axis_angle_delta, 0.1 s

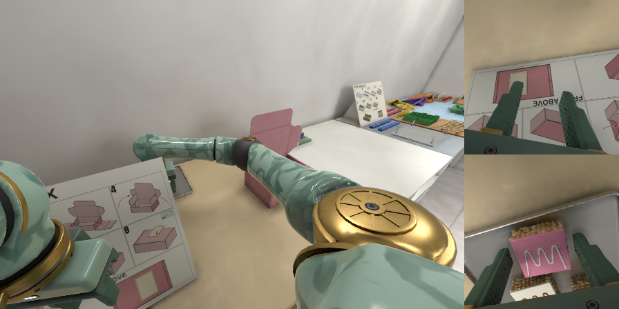R 644 -321 804, 12 -8 -99, 52 85 -1, 68. L 412 -49 935, 6 -7 -100, 76 65 0, 41. Base. Head -57 31. Camera 183 -76 1247, 46 -72 -52, -84 -54 0

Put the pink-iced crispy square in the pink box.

right position: 0.1 0.0 0.0; rotation: -0.87 -0.49 0.00 0.5; gripper: 4.8
left position: 0.0 0.0 0.0
base: 0.0 0.0 0.0
head: 0.2 0.1
